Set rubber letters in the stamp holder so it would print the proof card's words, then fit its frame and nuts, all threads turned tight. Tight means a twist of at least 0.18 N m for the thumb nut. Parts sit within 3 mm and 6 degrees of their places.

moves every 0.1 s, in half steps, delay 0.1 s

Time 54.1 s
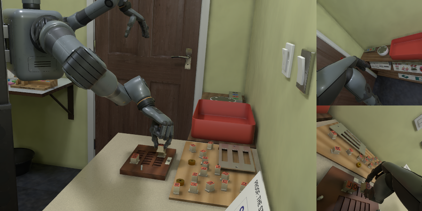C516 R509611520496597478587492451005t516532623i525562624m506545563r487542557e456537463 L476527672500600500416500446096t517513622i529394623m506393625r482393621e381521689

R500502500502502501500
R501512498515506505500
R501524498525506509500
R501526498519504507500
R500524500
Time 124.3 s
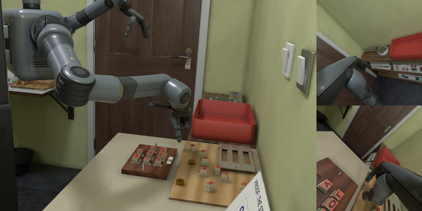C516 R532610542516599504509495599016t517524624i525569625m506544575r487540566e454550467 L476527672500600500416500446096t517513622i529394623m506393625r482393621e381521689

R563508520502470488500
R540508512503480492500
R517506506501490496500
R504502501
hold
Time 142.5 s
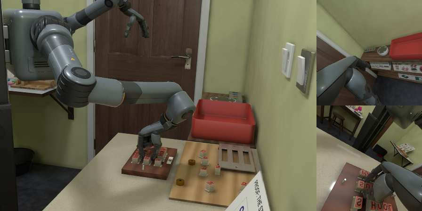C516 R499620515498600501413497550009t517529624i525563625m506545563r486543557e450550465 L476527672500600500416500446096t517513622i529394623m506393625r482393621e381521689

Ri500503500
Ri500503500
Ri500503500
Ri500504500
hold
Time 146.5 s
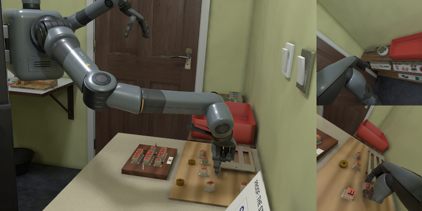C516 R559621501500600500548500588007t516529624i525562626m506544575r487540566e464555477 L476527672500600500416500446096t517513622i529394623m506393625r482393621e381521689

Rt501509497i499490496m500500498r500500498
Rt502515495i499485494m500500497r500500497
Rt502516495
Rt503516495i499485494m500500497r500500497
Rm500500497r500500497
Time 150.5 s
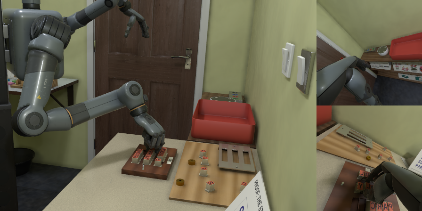C516 R502619527497600508583507445006t516530623i525560625m506545563r486543556e409584489 L476527672500600500416500446096t517513622i529394623m506393625r482393621e381521689

R496504505484500492500
R499506504492500497500
R499504502496500499500
hold
hold
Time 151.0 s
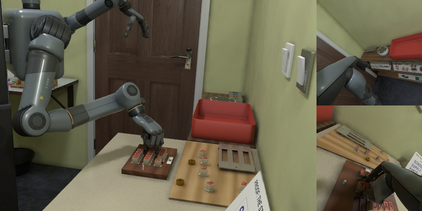C516 R502620528501600499584499445006t516530623i525560625m506545563r486543556e409584489 L476527672500600500416500446096t517513622i529394623m506393625r482393621e381521689

Rt503512497i499489496
Rt501504499i500496499
Rt500499500i500501500
Rt500499500i500501500
Rt500498500i500502500
Rt500498500i500502500
Ri500502500
Ri500503500
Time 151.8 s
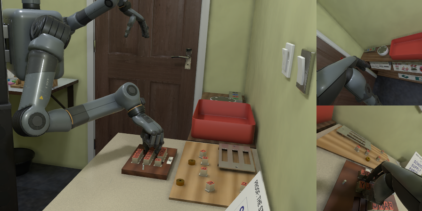C516 R502620528501600499584499445010t516527623i525562625m506545563r486543556e409584489 L476527672500600500416500446096t517513622i529394623m506393625r482393621e381521689

hold
Rt500501500
hold
Ri500503501
Ri500504501
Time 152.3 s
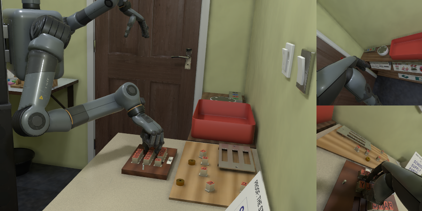C516 R502620528501600499584499445010t516527623i525562624m506545563r486543556e409584489 L476527672500600500416500446096t517513622i529394623m506393625r482393621e381521689

R501492498
R501482498
R502474501i500502500m500499502r500499502
R504470501t500499500m500499505r500499505
R520474503502508501500i500500499m500500506r500497506
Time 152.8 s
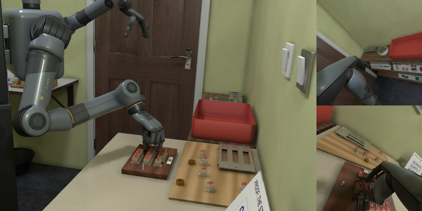C516 R502616528501600499584499445011t516528623i525566625m506544564r487542557e410585489 L476527672500600500416500446096t517513622i529394623m506393625r482393621e381521689

R545478505502516501500t501498501i500501500m500500506r500498506
R578482508500526500500m500500506r500499505e591522549
R604486512500536500500m500499505r500500504e616518562
R614490513500538500500
R612492512500538500500m500500502
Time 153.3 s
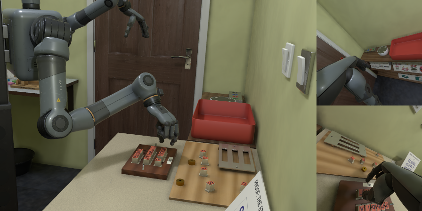C516 R521611530500600500569500428013t517526624i525567625m506544574r487540565e435589504 L476527672500600500416500446096t517513622i529394623m506393625r482393621e381521689

R606496512500538500500r500500501
R600502512500536500500
R578508508501526498500
R550510503501516498500
R523508500499508497500
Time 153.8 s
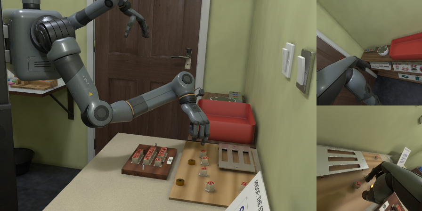C516 R547612534499600501544501410014t517526624i525567625m506544575r487540567e457583520 L476527672500600500416500446096t517513622i529394623m506393625r482393621e381521689

hold
hold
hold
R501516498
R501530496500498500500
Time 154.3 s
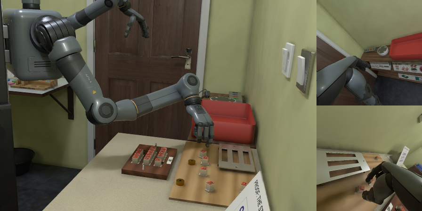C516 R549612534500600500542500409014t517526624i525567625m506544575r487540567e457583520 L476527672500600500416500446096t517513622i529394623m506393625r482393621e381521689

R501536498
R500532500e496502494
R500524500
R500514500t500504500i500497500
R500508500t500506500i500495500
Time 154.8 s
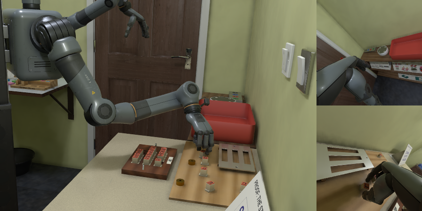C516 R549620533500600500543500410013t517526624i525567625m506544575r487540567e456584520 L476527672500600500416500446096t517513622i529394623m506393625r482393621e381521689

Rt500506500i500495500
Rt500506500i500494500
Rt500505500i500494500
Rt500502499i500498499
Rt501507497i500493497m500500499r500500499
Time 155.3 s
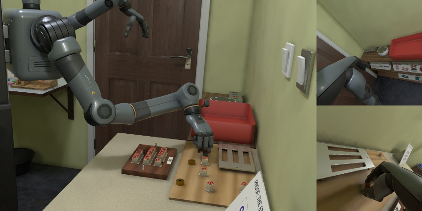C516 R549621533500600500543500410004t517532624i525561626m506544575r487540567e456584520 L476527672500600500416500446096t517513622i529394623m506393625r482393621e381521689

Rt501513495i499488495m500500497r500500497
Rt502516494i499485494
Rt502515495m500500497r500500497
Rm500500497r500500497
Rt504514496m500500497r500500497
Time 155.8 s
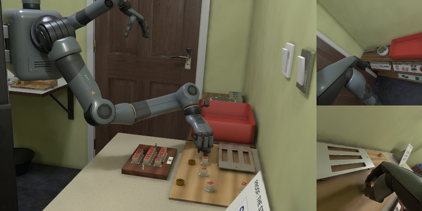C516 R549621533500600500543500410001t515534623i525561624m506544571r487540563e456584520 L476527672500600500416500446096t517513622i529394623m506393625r482393621e381521689

Rm500500497r500500497
hold
R500498500m500500497r500501497
R500490500
R500480500
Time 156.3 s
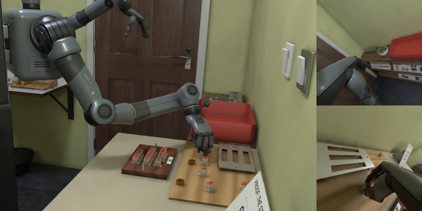C516 R549621533500600500543500410002t515534623i525560624m506544567r487541559e456584520 L476527672500600500416500446096t517513622i529394623m506393625r482393621e381521689

R500468500m500500497r500501499
R496460499500498500500
R485466501500484500500
R470480502500466500500t505514496m500501499r500501499
R451486502500444500500e439518432
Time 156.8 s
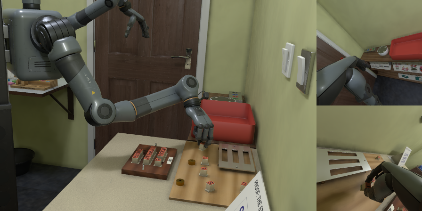C516 R547613533500600500551500414002t515534623i525560624m506544564r487542557e453585515 L476527672500600500416499446096t517513622i529394623m506393625r482393621e381521689

R434488502500424500500e420514410
R427490504500416500500e411504403
R424492505499414502500e413490403
R427494504499416502500e417476405
R427496504502414501500e421462406
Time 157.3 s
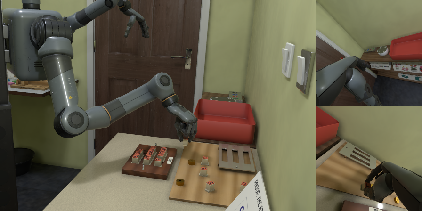C516 R528610534500600499595500470003t517534623i525560624m506545563r486543557e431584490 L476526672500600500416500446096t517513622i529394623m506393625r482393621e381521689

R427498504502414501500e428450409
R427500504501416503500
R427502504501414503500
R428504504502416501500
R431506503502418501500
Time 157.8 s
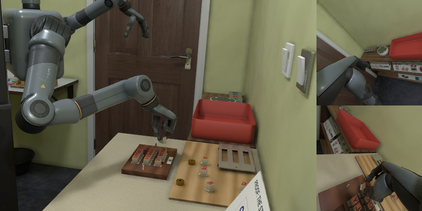C516 R508609535500600500588500548003t517534623i525560624m506545563r486543557e416567467 L476526672500600500416500446096t517513622i529394623m506393625r482393621e381521689

R435508503502424501500
R451508502502442501500
R470508500499462502500
R487506500499482502500
hold
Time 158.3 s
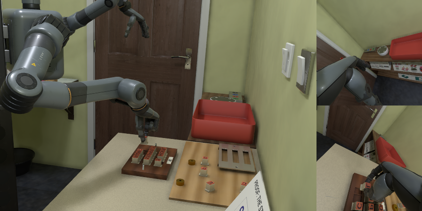C516 R494611536500600500550500586003t517534623i525560624m506545563r486543557e416552457 L476527672500600500416500446096t517513622i529394623m506393625r482393621e381521689

R500500500502500501500
hold
hold
R504514501489504513500
R508526503479510522500
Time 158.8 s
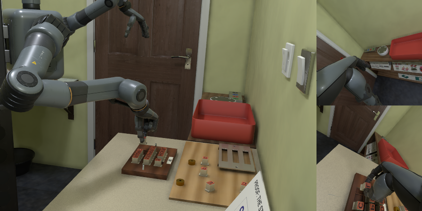C516 R494612536499600500550501586003t517534623i525560624m506545563r486543557e419553457 L476526672500600500416500446096t517513622i529394623m506393625r482393621e381521689

R508528501485508514500
R502524501
R498516499500500500500
R498510499
R501506503
